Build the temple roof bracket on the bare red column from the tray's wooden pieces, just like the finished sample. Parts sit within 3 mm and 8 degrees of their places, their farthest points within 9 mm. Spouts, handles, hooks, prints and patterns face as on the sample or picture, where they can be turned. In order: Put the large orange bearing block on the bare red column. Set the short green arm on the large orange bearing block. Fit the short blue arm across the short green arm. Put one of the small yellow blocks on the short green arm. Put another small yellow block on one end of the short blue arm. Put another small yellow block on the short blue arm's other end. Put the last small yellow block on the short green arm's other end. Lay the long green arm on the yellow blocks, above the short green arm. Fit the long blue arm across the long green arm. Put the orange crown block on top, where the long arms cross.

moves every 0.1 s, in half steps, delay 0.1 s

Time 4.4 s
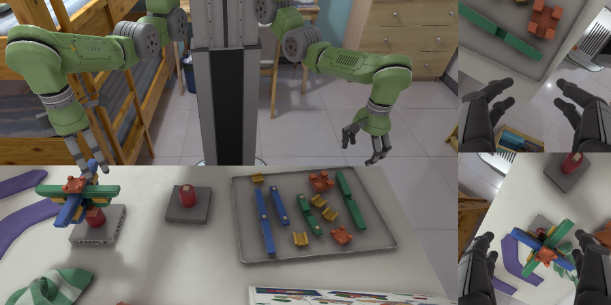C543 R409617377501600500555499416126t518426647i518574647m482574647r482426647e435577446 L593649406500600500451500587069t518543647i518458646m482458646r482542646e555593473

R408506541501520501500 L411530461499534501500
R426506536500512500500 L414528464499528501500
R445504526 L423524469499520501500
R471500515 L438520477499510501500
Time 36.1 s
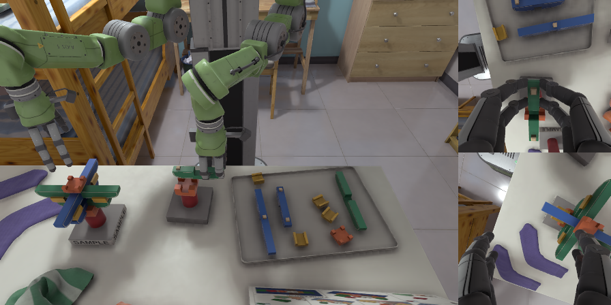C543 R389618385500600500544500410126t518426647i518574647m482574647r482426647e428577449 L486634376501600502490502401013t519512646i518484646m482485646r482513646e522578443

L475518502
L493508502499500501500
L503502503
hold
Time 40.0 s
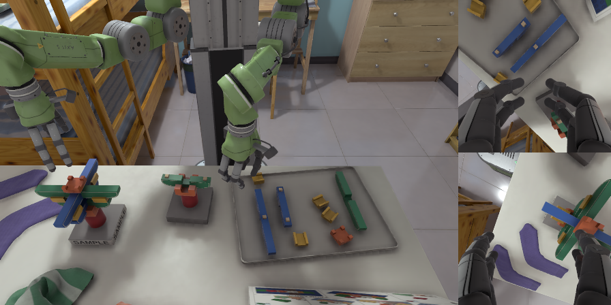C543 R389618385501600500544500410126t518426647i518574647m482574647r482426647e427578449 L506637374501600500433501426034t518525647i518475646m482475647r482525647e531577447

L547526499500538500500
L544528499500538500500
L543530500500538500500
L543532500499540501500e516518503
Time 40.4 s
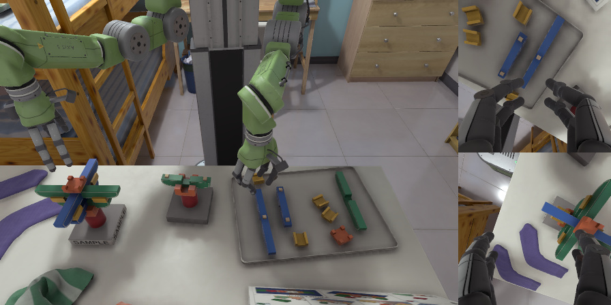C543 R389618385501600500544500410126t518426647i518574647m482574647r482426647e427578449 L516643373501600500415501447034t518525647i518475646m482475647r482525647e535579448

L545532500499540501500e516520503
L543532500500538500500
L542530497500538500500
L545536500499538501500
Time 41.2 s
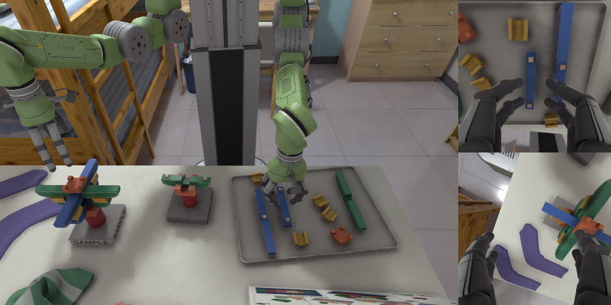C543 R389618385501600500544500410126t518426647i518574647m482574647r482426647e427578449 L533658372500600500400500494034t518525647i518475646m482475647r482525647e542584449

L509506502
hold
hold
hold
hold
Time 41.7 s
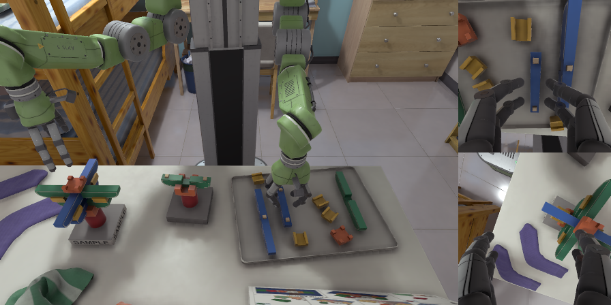C543 R389618385501600500544500410126t518426647i518574647m482574647r482426647e427578449 L535659372500600500400500496034t518525647i518475646m482475647r482525647e542585448

L500516503
L499532504
L499536504
L500526503497498500500t500497500i500503500m500503500r500497500
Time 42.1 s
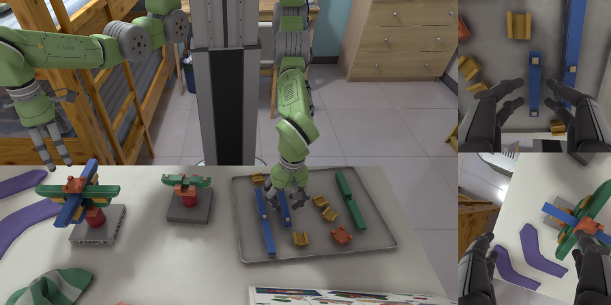C543 R389618385501600500544500410126t518426647i518574647m482574647r482426647e427578449 L535664372500600500400500496034t518525647i518475646m482475647r482525647e542587448

L500514503t500491500i500508500m500509500r500492500
L502506504t500488500i500512500m500512500r500488500
L501500501500500500500t500496499i500506499m500506499r500494499
Lt500485494i500521492m500522491r500479492
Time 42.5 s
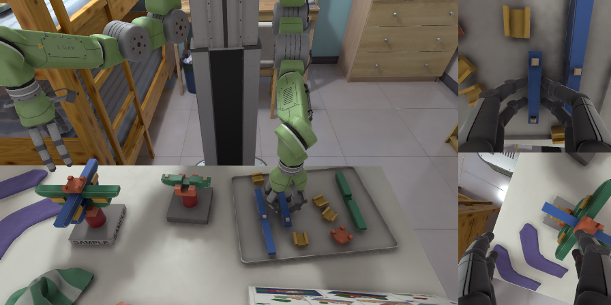C543 R389618385501600500544500410126t518426647i518574647m482574647r482426647e427578449 L535667372500600499400500495017t519516647i518483647m482483647r482517647e542588449

Lt500474486i500536479m500536479r500465480
Lt500467481i500543471m500543471r500457471
Lm500542471
L501494501
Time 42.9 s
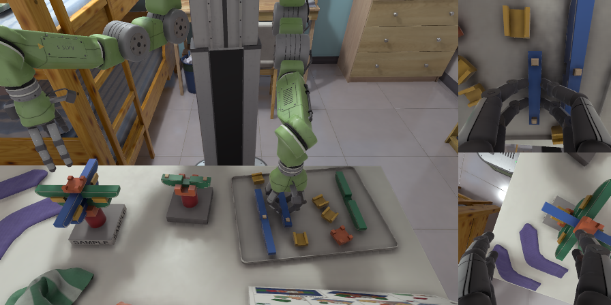C543 R389618385501600500544500410126t518426647i518574647m482574647r482426647e427578449 L535667372500600500400500495013t519514646i518485646m482486646r482514645e542588448

L501472501
L497446503i500543471
L480426504
L459418507500502500500
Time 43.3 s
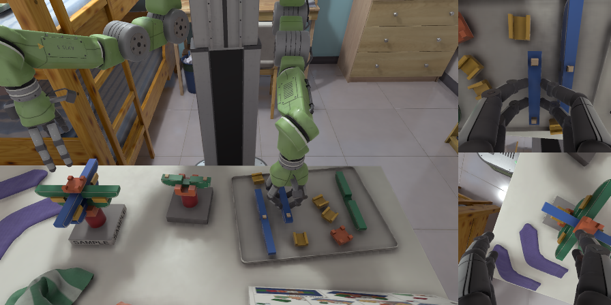C543 R389618385501600500544500410126t518426647i518574647m482574647r482426647e427578449 L534659372500600499400500495012t519514646i518485646m482486646r482514645e542587449

L435422507500504500500
L418432508503506500500
Re500498497 L408440507503508500500e467482486
L407444506500508500500
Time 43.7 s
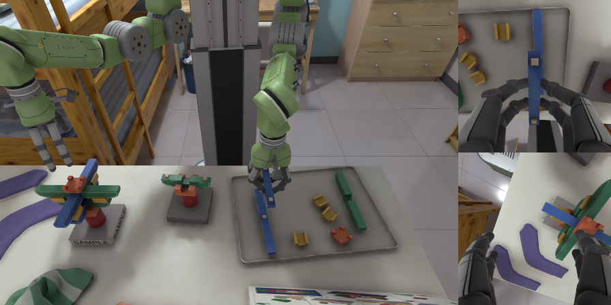C543 R389618385501600500544500410126t518426647i518574647m482574647r482426647e427578449 L520644374501600500400501499012t519514646i518485646m482486646r482514645e538581450

L404448509500508500500
L404448509501506501500
L401454509501506501500
L401462509501508501500
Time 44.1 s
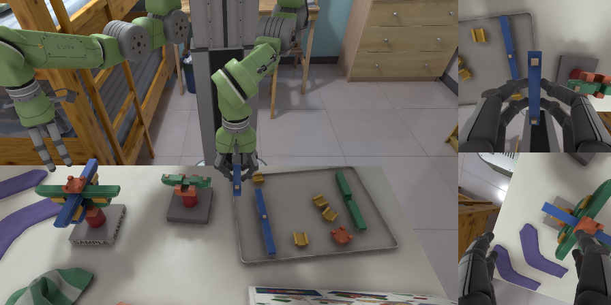C543 R389618385500600500544500410126t518426647i518574647m482574647r482426647e427578449 L499633375501600500400501504012t519514646i518485646m482486646r482514645e530577447

L396472509499508501500
L397484508499506501500
L404498509
L418508508500504503500
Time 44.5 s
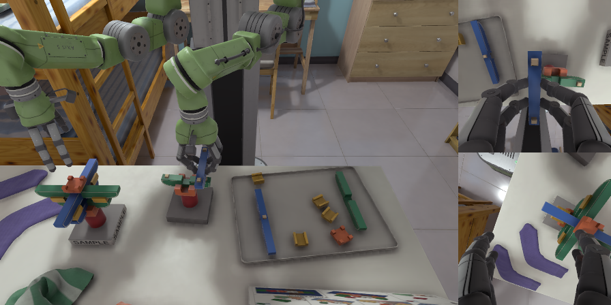C543 R389618385500600500544500410126t518426647i518574647m482574647r482426647e427578449 L477629377501600500400501509012t519514646i518485646m482486646r482514645e519572443

L447522506
L475528504499500501500
L496520502
L503508503
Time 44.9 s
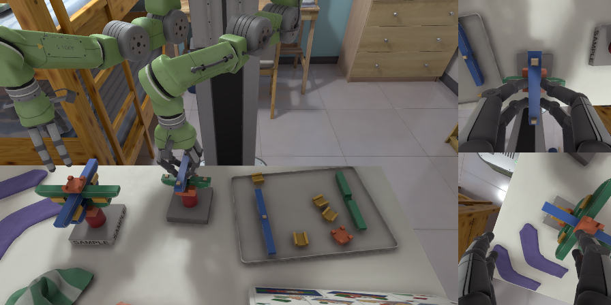C543 R389619385501600500544500410126t518426647i518574647m482574647r482426647e428578449 L467633377501600500400501510012t519514646i518485646m482486646r482514645e512573440

hold
L503498503
hold
hold
L503504505499502499500
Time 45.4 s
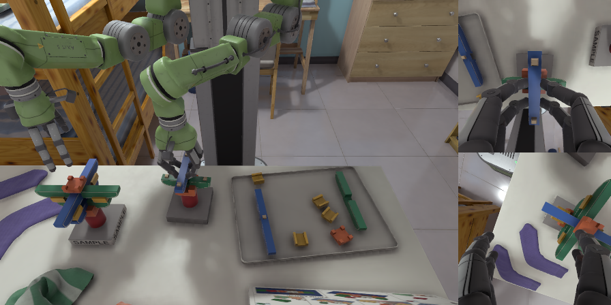C543 R389618385501600500544500410126t518426647i518574647m482574647r482426647e427578449 L467634377501600500400501510012t519514646i518485646m482486646r482514645e512573440

L505508507497504497500
L503512505
L503512503499502499500
L503514503
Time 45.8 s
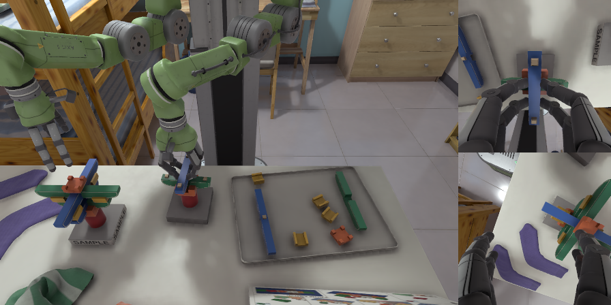C543 R389618385501600500544500410126t518426647i518574647m482574647r482426647e427578449 L467636378502600498401502511012t519514646i518485646m482486646r482514645e512575441

L503514503
L503516503
L503520503
L503520503
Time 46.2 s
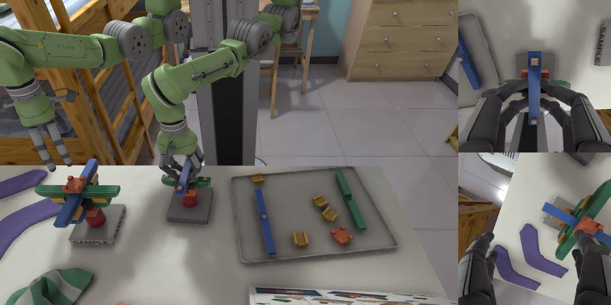C543 R389618386501600500544500410126t518426647i518574647m482574647r482426647e427578449 L467639378502600498401502512012t519514645i518485645m482486645r482514645e512576441

L503518503
L503512503
hold
L503506503
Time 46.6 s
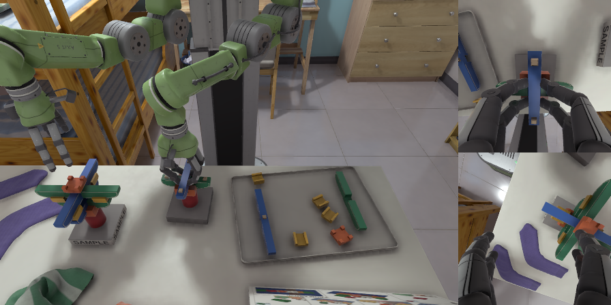C543 R389618385501600500544500410126t518426647i518574647m482574647r482426647e427578449 L467641378502600498401502512012t519514645i518485645m482486645r482514645e512577441

hold
Lt500476488i500535480m500534481r500467482
L501500501t500492496i500513495m500513495r500488495
L501496501t500501500i500500501m500500501r500500501
Lt500501500i500499500m500499500r500501500
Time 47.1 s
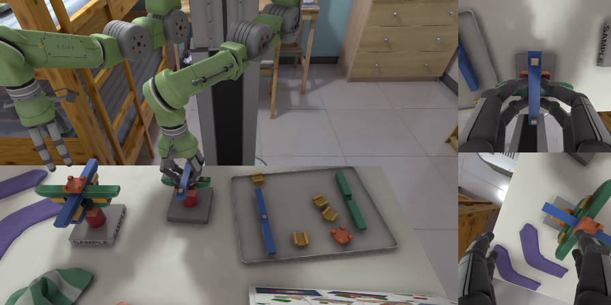C543 R389618385501600500544500410126t518426647i518574647m482574647r482426647e427578449 L467641378502600498401502512014t519515646i518484646m482485646r482515646e512577441

Lt500501500i500498500m500499500r500501500
Lt500501499i500498499m500499499r500501499
Lt500503499i500498499m500498499r500502499
Lm500498499r500502499
Lt500501500i500499500
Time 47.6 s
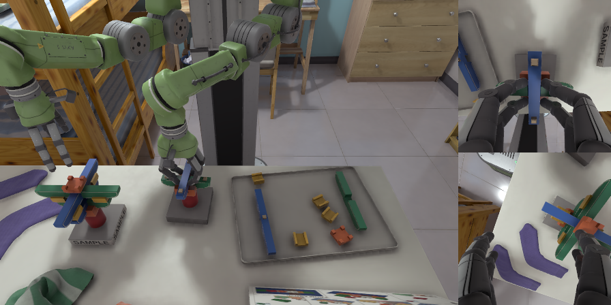C543 R389618385501600500544500410126t518426647i518574647m482574647r482426647e427578449 L467641378502600498401502512021t519518645i518481646m482482646r482518645e512577441

Lt500501501m500498501r500502501
L503496503t500502501i500499501m500498501
L503486503503498503500t500502501i500498501r500502501
L503476503504498504500t500499501i500501501m500502501r500499501
L501478501t500496500i500504500m500504500r500496500
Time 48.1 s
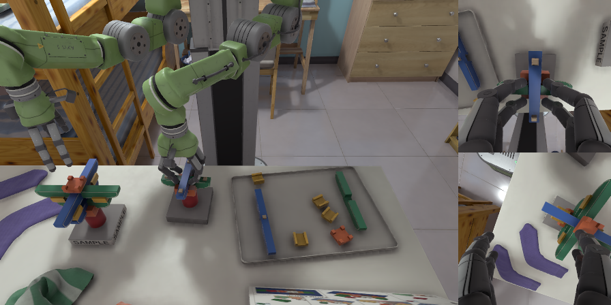C543 R389618385501600500544500410126t518426647i518574647m482574647r482426647e427578449 L467639378501600500401501511025t519520646i518480646m482480646r482520646e512576441

L501488501t500496500i500505500m500505500r500496500
L503496503500498500500t500495500i500505500m500506500r500495500
Lt500496500i500505500m500505500r500496500
Lt500496500i500505500m500505500r500496500
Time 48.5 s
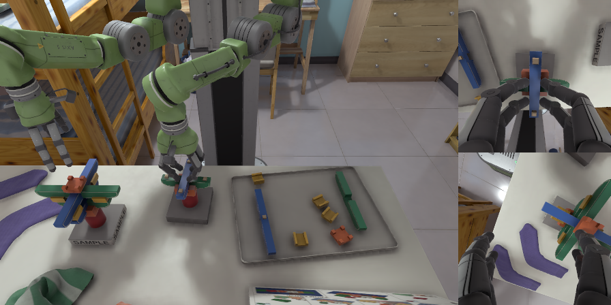C543 R389618385501600500544500410126t518426647i518574647m482574647r482426647e427578449 L467637378500600500401500510015t519515646i518484647m482485647r482516646e512575441

Lt500495500i500505500m500505500r500496500
Li500505500m500505500r500496500
Lt500496500i500505500m500505500r500496500
L500504503t500495500i500505500m500505500r500496500
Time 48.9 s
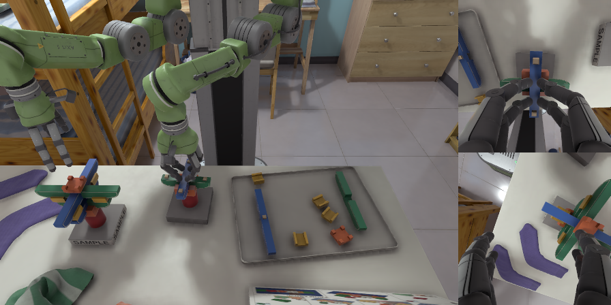C543 R389618385501600500544500410126t518426647i518574647m482574647r482426647e427578449 L467637378500600500401500510004t519510646i518490647m482490647r482511646e513575441

L502512504i500505500m500505500r500496500
L503516505t500496500i500504500r500495500
L504520504
L504520504t500488494i500518491m500518491r500483492
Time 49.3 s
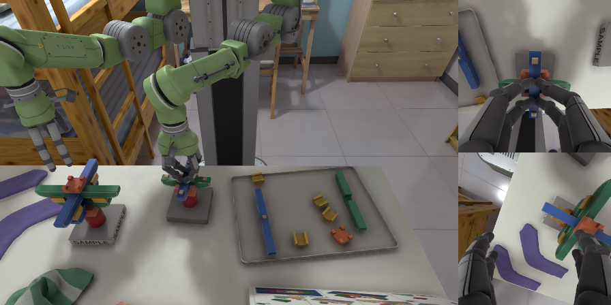C543 R389618386501600500544500410126t518426647i518574647m482574647r482426647e427578449 L467639378500600500401500510000t519507647i518493647m482494647r482508647e513576441

L504520504t500475485i500535477m500534477r500467478
Lt500467476i500545462m500544462r500457464
L503518505i500544464m500543464r500458466
Lt500469478
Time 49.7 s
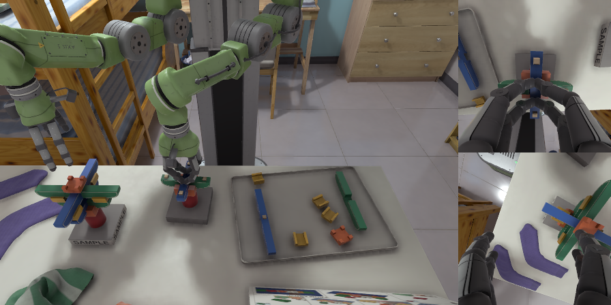C543 R389618386500600500544500410126t518426647i518574647m482574647r482426647e427578449 L468640378500600499400500510000t519504645i518495646m482497645r482506645e513577441

Li500543465m500542465
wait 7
L506492505t500471480i500542467m500541467r500460469
L513470501t500484489i500527482m500526482r500474483
L540460485500496500500t500506498i500499496m500498497r500501497
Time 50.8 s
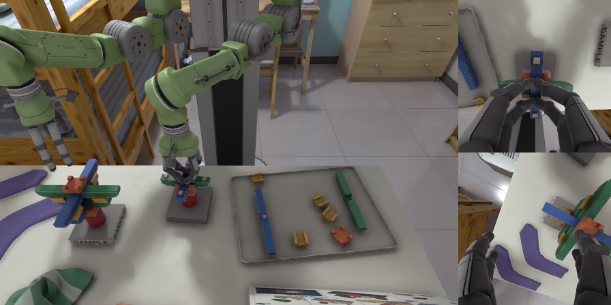C543 R389618386501600500544500410126t518426647i518574647m482574647r482426647e427578449 L468639378500600500401500510000t519504645i518495646m482497645r482506645e513577441

L571466474500490500500t500519501i500482501m500481501r500517501
L592484469500480500500t500518502i500480502m500480502r500518502
L594498466500470500500i500483503m500483502
L593514465500466500500
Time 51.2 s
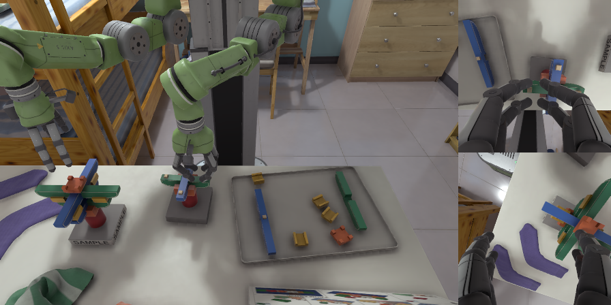C543 R389618385501600500544500410126t518426647i518574647m482574647r482426647e427578449 L480633373500600500400500503019t519519646i518484646m482484646r482516646e519575440

L591522463500464500500t500501500m500497500
L589530466500464500500r500501500
L587532468500464500500
L587536468499464499500
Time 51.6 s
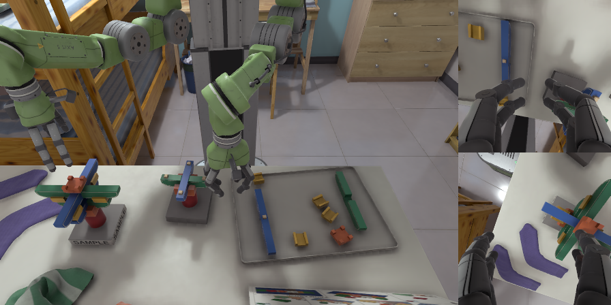C543 R389618385501600500544500410126t518426647i518574647m482574647r482426647e427578449 L499638365500600500403500477031t519524647i518476647m482476646r482524647e527578437

L586538466499464499500
L584540468499464499500
L584542468500466500500
L584540468500466500500
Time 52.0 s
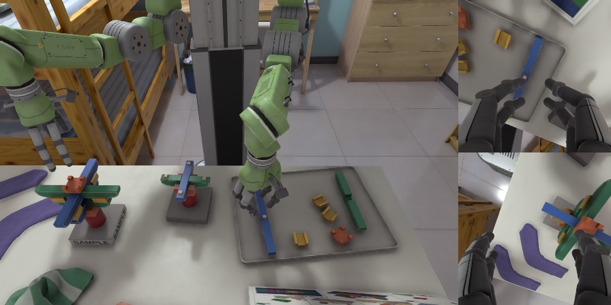C543 R389618385501600500544500410126t518426647i518574647m482574647r482426647e427578449 L517646358500600501412500452031t519524647i518476647m482476647r482524647e534581433

L584540468499466499500
L579536471499470499500
L571532474499478499500
L555524480497488500500
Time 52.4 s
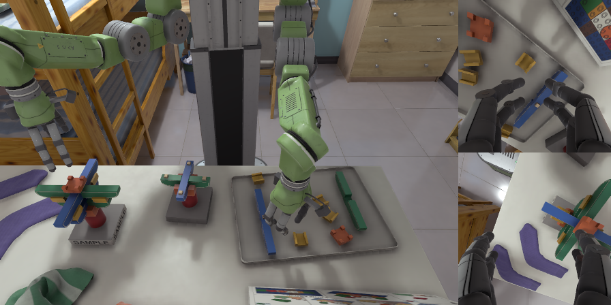C543 R389618385501600500544500410126t518426647i518574647m482574647r482426647e427578449 L534655350500600501426501433031t519524647i518476647m482476647r482524647e541583427

L540518488497494500500
L521508494
hold
hold
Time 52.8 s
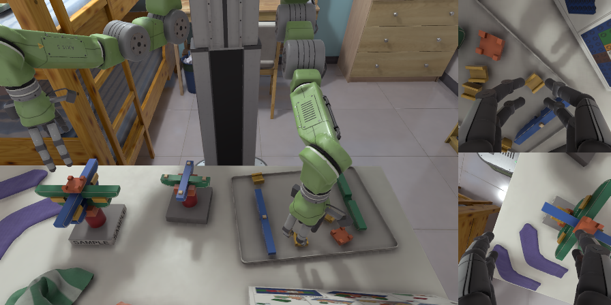C543 R389618385501600500544500410126t518426647i518574647m482574647r482426647e427578449 L542659347499600501430500428031t519524647i518476647m482476647r482524647e545583423

L500498503
hold
hold
L502514504
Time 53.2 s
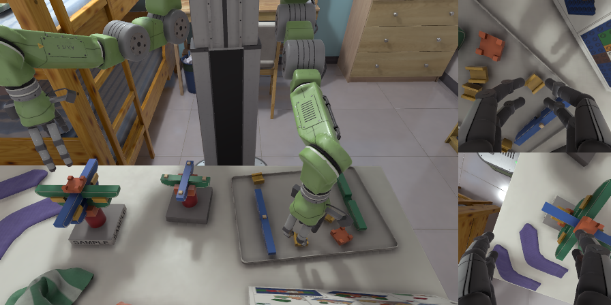C543 R389618385501600500544500410126t518426647i518574647m482574647r482426647e427578449 L542659347500600500430500428031t519524647i518476647m482476647r482524647e545583423

L502530504
L500540506500498497500
L500538503
L500532503
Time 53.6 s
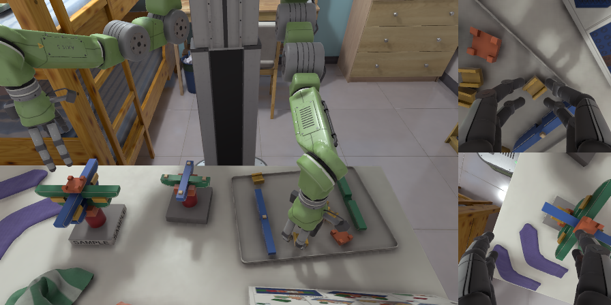C543 R389618385501600500544500410126t518426647i518574647m482574647r482426647e427578449 L542665347501600500431501428031t519524647i518476647m482476647r482524647e544584422

L502522504t500497500i500503500m500503500r500496500
L502512504t500491500i500509500m500508500r500491500
L501504501t500488500i500512500m500512500r500487500
Lt500494500i500506500m500506500r500495500
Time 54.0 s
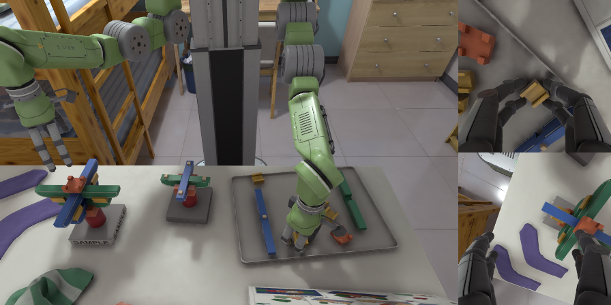C543 R389618385501600500544500410126t518426647i518574647m482574647r482426647e427578449 L542670347501600500431501428021t519518647i518481647m482480647r482519647e544585422

Lt500495498i500508497m500507498r500492497
Lt500492496i500513494m500513495r500486494
Lt500487494i500518492m500518492r500481491
L502498504t500489495
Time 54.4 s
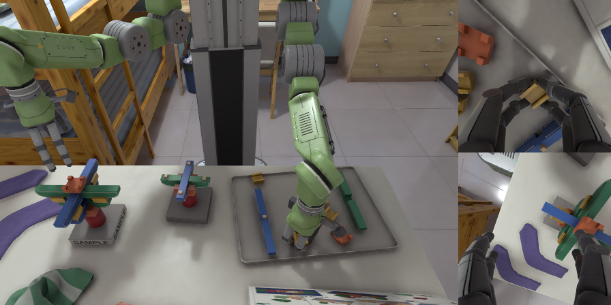C543 R389618385501600500544500410126t518426647i518574647m482574647r482426647e427578449 L542670347501600500431501428010t519513646i518487646m482486646r482513646e544585421

L502494504
L502472504r500484493
L496446504
L475426510500498500500
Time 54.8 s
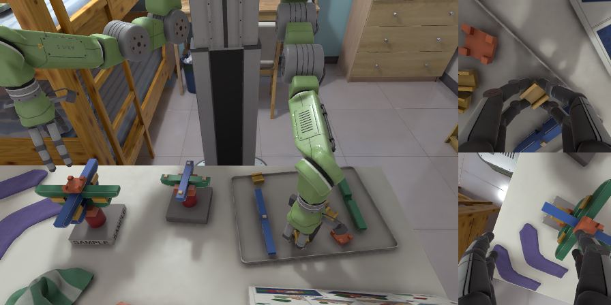C543 R389618385501600500544500410126t518426647i518574647m482574647r482426647e427578449 L542666347501600500431501428008t519512645i518487646m482487646r482513646e544585422

L453422520500492500500
L438436525501480501500
L431454527501468501500
L431466527501462501500
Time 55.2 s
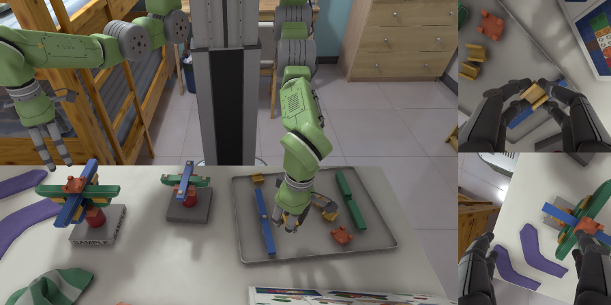C543 R389618386501600500544500410126t518426647i518574647m482574647r482426647e427578449 L532652351501600500438500421008t519512645i518487646m482487646r482513646e541584427

L435472525501462501500
L439472524500462500500
L439474524500462500500
L438474525501460501500
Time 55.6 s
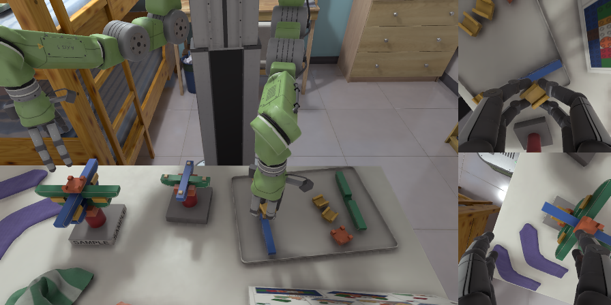C543 R389618385501600500544500410126t518426647i518574647m482574647r482426647e427578449 L518646356501600499462500407008t519512645i518487646m482487646r482513646e535585431

L438474525501462501500
L439474524500462500500
L439474524500462500500
L439474524501462501500
